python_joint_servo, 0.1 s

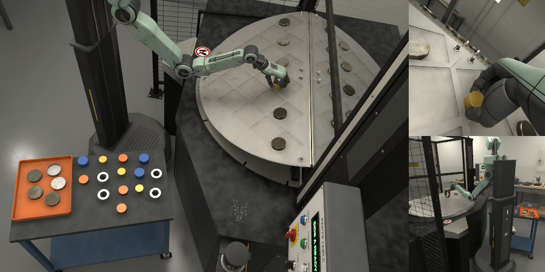R joints -17 37 83 -1 -68 0, 809 244 985, 25 6 -97, 92 29 26, 30, tips 21 29 149, 31 79 150, 9 79 150, -13 52 67. Torso joints 624. Base. Camera 842 -1142 2292, -15 56 -81, 92 39 9
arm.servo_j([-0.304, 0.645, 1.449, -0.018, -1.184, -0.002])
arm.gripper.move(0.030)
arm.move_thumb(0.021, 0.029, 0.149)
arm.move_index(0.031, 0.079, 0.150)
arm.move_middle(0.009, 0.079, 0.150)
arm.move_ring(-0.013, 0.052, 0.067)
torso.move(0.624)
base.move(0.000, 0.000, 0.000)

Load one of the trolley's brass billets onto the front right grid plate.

arm.servo_j([-0.304, 0.647, 1.443, -0.017, -1.183, -0.003])
arm.gripper.move(0.017)
arm.move_thumb(0.022, 0.029, 0.149)
arm.move_index(0.031, 0.078, 0.150)
arm.move_middle(0.009, 0.078, 0.150)
